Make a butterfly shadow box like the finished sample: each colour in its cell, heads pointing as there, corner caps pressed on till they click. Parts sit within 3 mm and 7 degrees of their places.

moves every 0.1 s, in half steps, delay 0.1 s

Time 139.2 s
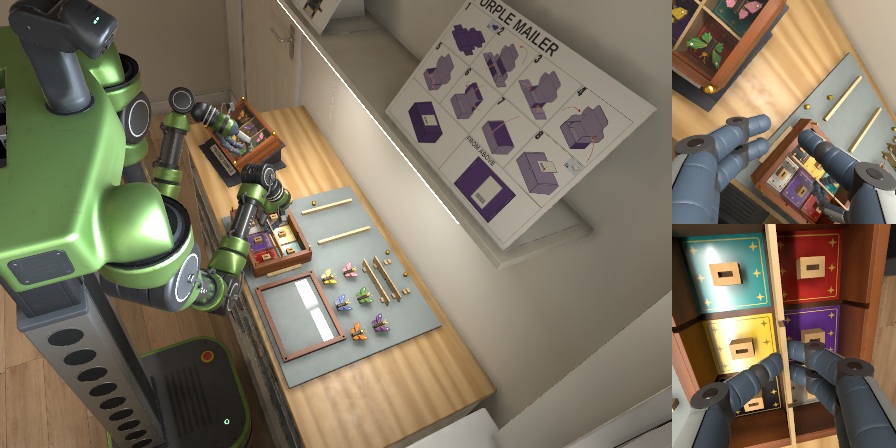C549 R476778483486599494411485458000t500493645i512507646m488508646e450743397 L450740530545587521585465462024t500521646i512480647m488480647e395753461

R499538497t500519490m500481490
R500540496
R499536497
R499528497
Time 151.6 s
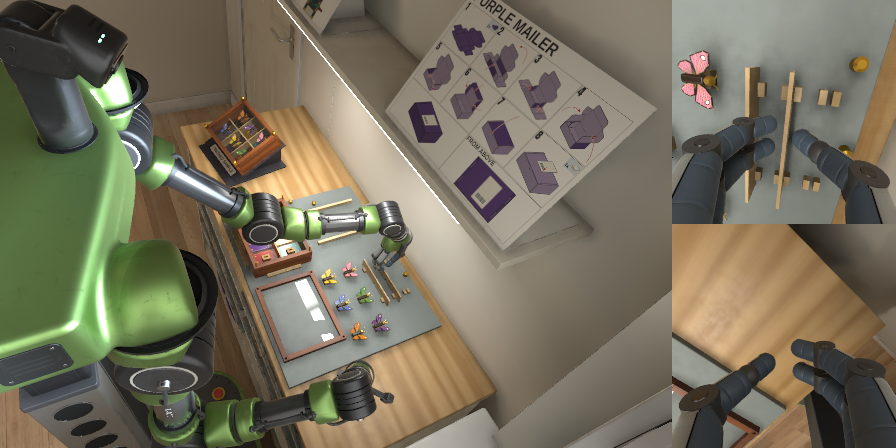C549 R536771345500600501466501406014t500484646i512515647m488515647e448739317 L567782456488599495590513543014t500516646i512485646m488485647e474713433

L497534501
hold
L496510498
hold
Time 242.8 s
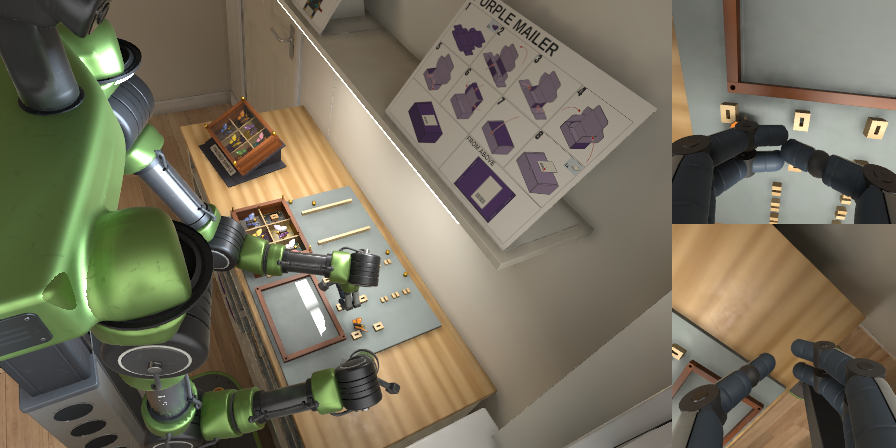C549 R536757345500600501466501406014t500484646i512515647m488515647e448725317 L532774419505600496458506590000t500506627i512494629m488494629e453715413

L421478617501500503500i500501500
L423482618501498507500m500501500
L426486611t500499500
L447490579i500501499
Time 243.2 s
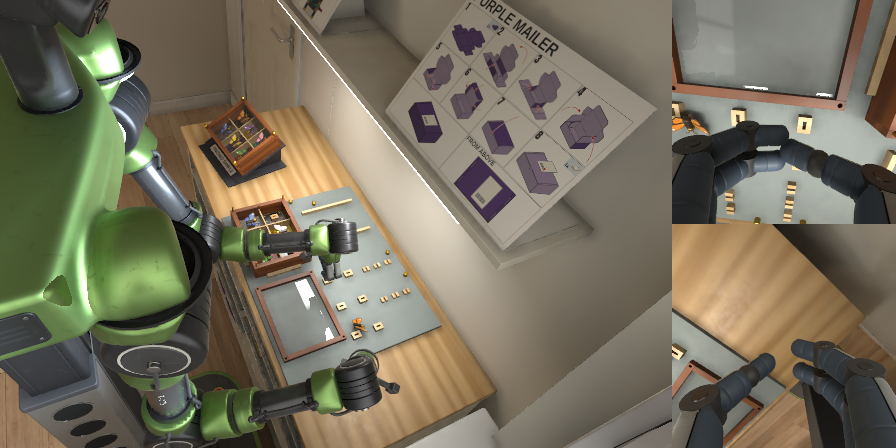C549 R536757345500600501466501406014t500484646i512515647m488515647e448725317 L519770439504600495458506590000t500506627i512495629m488495629e440721419

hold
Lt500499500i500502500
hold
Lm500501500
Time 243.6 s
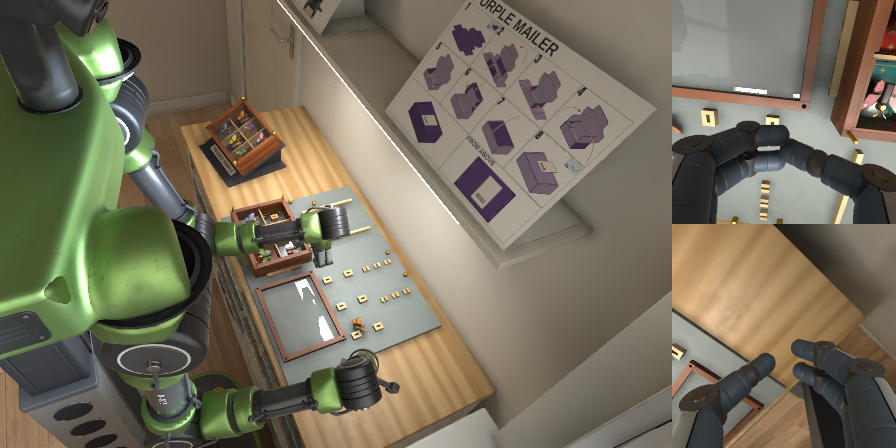C549 R536757345500600501466501406014t500484646i512515647m488515647e448725317 L514769447503600496457505590000t500506627i512495629m488495630e435722421

L498496499
L497492501t500503501i500497500m500497500
L503488495t500508502i500492501m500492501
L517488479500502500500t500510502i500490501m500491501
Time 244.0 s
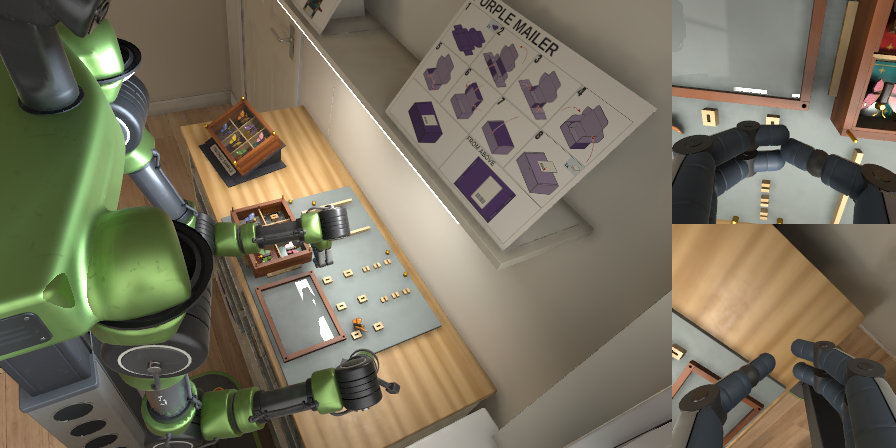C549 R536757345500600501466501406014t500484646i512515647m488515647e448725317 L514769446503600496457505590000t500507628i512494630m488494630e435722421

L536492460500506500500m500493501
L558504438500510500500
L571518422500512500500
L580528413500512500500
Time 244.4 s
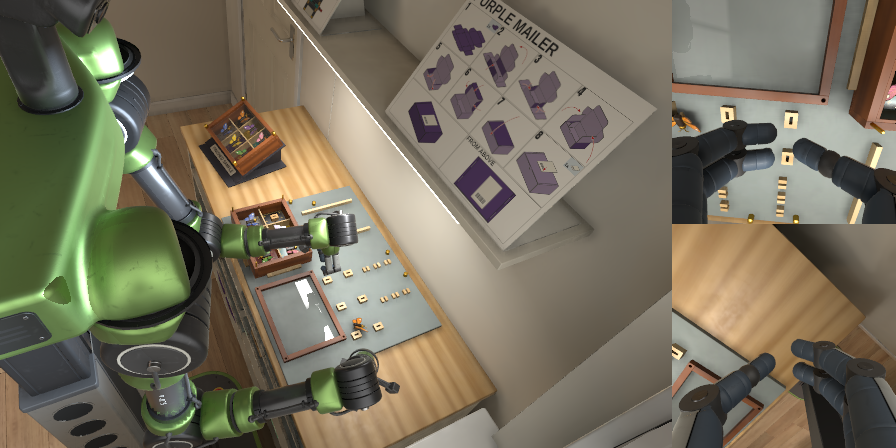C549 R536757345500600501466501406014t500484646i512515647m488515647e448725317 L521768440503600496460505592013t500516630i512486631m488486631e439721420

L581534411500512500500
L581538411500512500500
L578540412500512500500
L577542413498512499500
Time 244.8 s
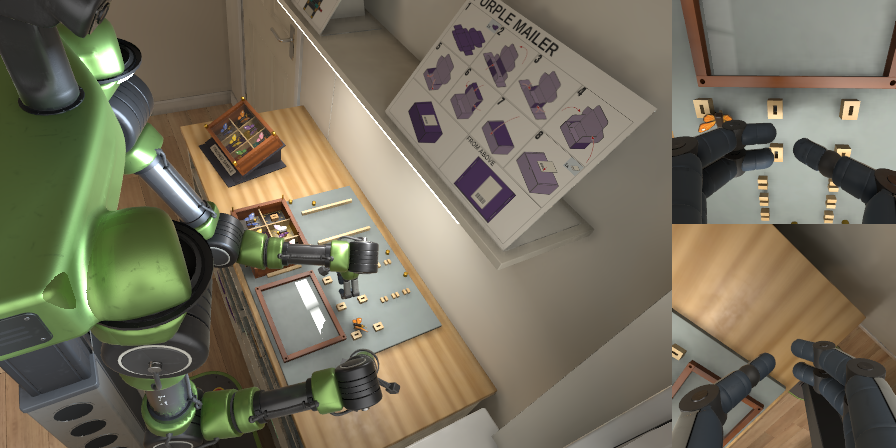C549 R536757345500600501466501406014t500484646i512515647m488515647e448725317 L535774425501600496467504594014t500516630i512485631m488485631e452716416

L569540421498510499500
L557534435498508499500
L539526455500506500500
L519514476
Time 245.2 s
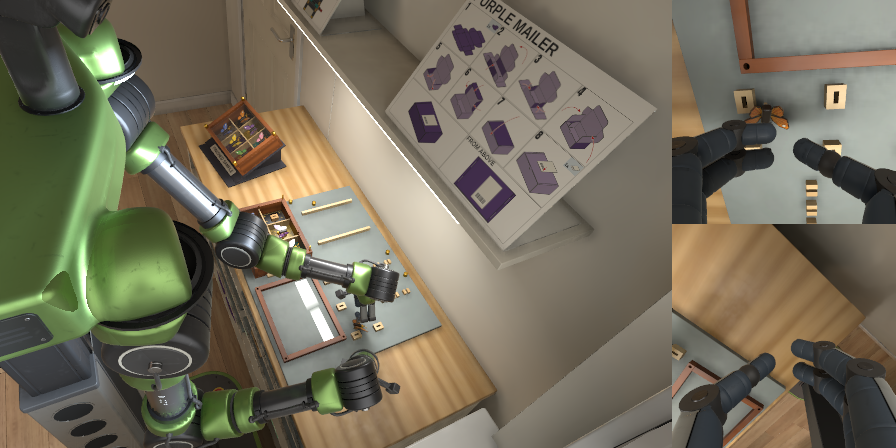C549 R536757345500600501466501406014t500484646i512515647m488515647e448725317 L547781412501600496472504596014t500516630i512485631m488485631e466707410

hold
L498500499
hold
hold
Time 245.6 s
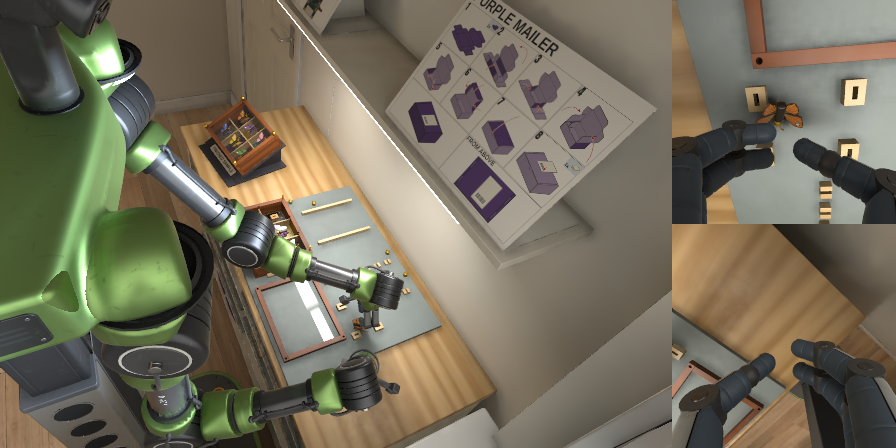C549 R536757345500600501466501406014t500484646i512515647m488515647e448725317 L548783410501600496473504596014t500516630i512485631m488485631e470703408

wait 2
L497510501498502499500
L497522501498504499500
L496530498
L495528497501504498500
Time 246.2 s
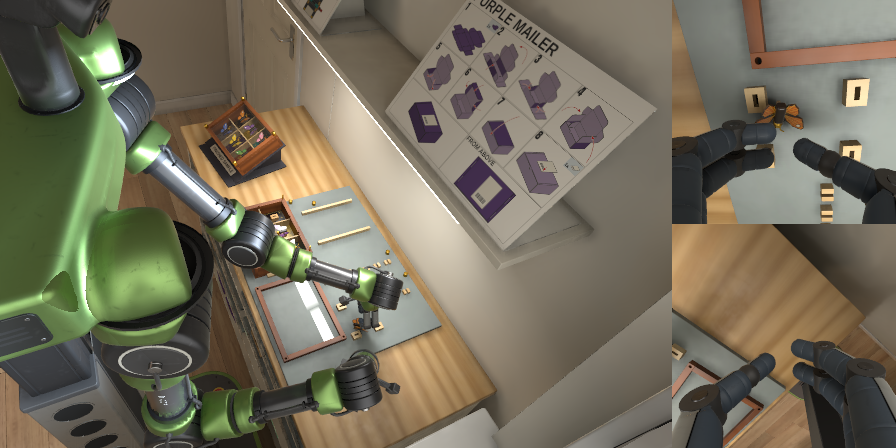C549 R536757345500600501466501406014t500484646i512515647m488515647e448725317 L548784410501600495474505597014t500516630i512485631m488485631e470703408

L496520496
L495512493
L493506492500500500500
L489504490
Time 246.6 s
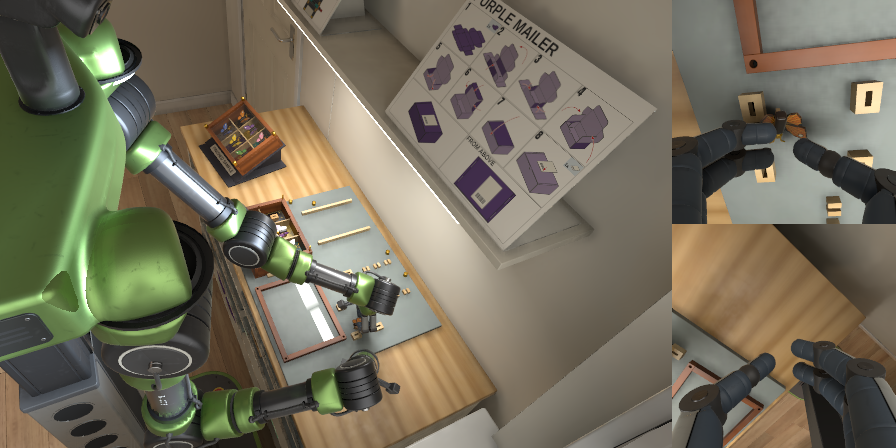C549 R536757345500600501466501406014t500484646i512515647m488515647e448725317 L548788409501600496476504597014t500516630i512485631m488485631e471702408

L487504491
L485504490
L487504491
L487506491
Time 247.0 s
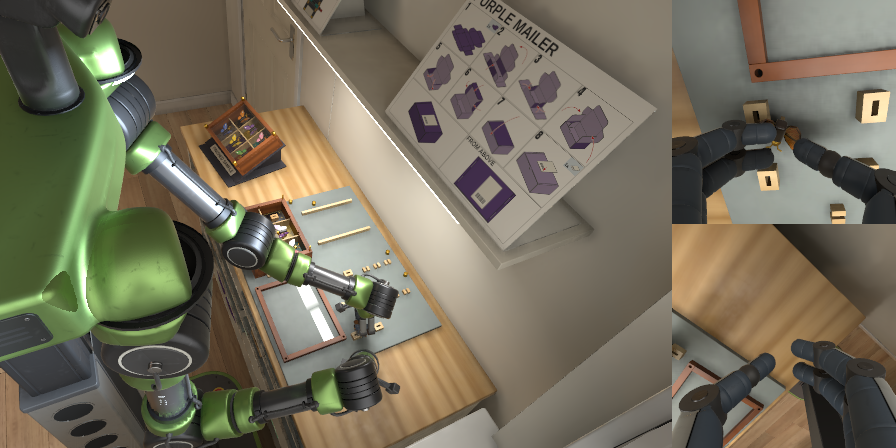C549 R536757345500600501466501406014t500484646i512515647m488515647e448725317 L547789407501600496476504597014t500516630i512485631m488485631e470703407

L488506492
L490506493
L492506494
L494506495
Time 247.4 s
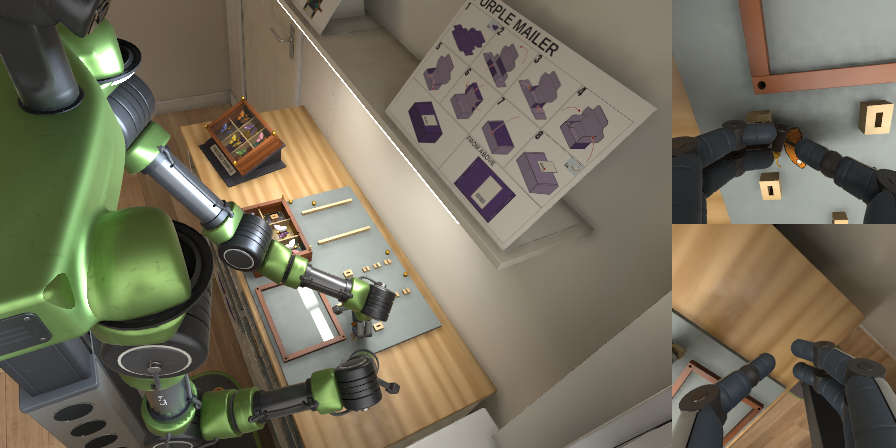C549 R536757345500600501466501406014t500484646i512515647m488515647e448725317 L545790406501600496476504597015t500517630i512486631m488485631e469704407

Lt500498499i500499500
L497506496t500497499
L499500497
L499494497
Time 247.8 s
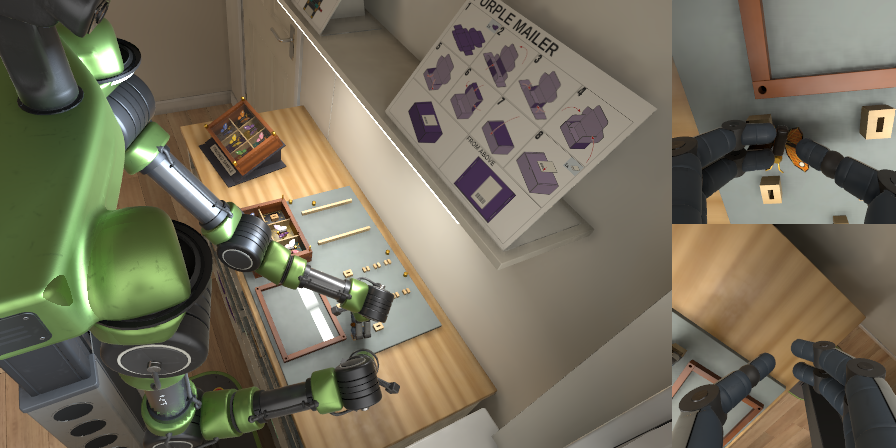C549 R536757345500600501466501406014t500484646i512515647m488515647e448725317 L544791406501600496476504597016t500518630i512485631m488486630e468704407

L499484497t500496499m500499501
L499472497m500499500
L498458499
L497454501t500497499
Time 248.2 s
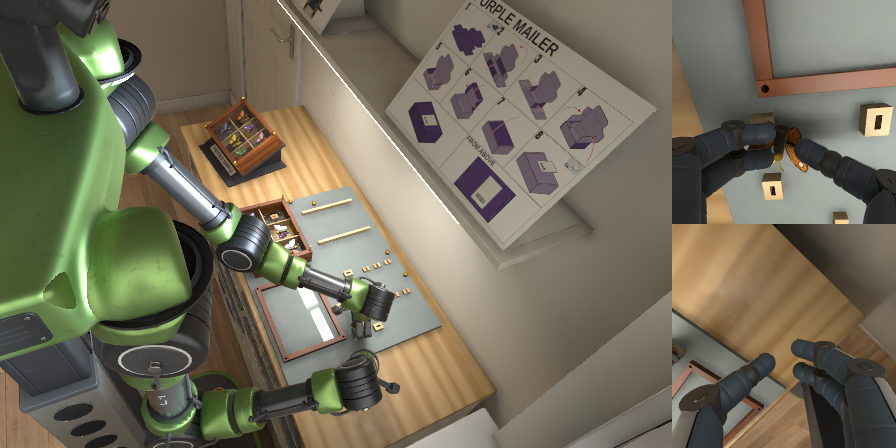C549 R536757345500600501466501406014t500484646i512515647m488515647e448725317 L544789405501600496476504597014t500516630i512485631m488485631e467705407

L496462503t500501500
hold
hold
hold
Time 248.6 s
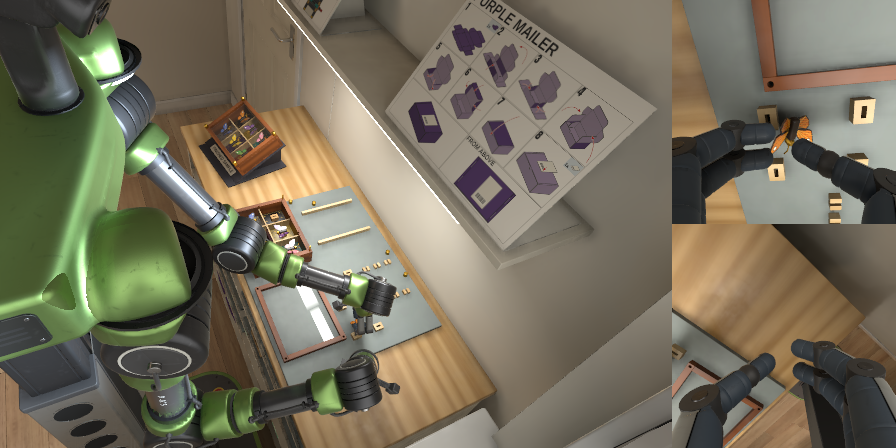C549 R536757345500600501466501406014t500484646i512515647m488515647e448725317 L544783405501600496476504597013t500515629i512485631m488485631e465707407

hold
hold
hold
hold
